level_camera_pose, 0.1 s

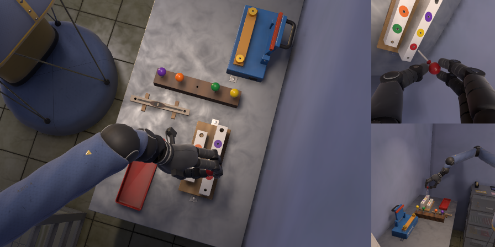R 55 1242 94, 62 76 -17, 78 -58 26, 17, tips 0 -20 176, 15 20 178, -15 19 178. Base. Camera 2225, -1 98 18, 100 1 0
R514811274562576483578442526017t500500500i500500500m500500500 B500500500

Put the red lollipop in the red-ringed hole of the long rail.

R514815273562576483578442525002t500510496i500490497m500493498
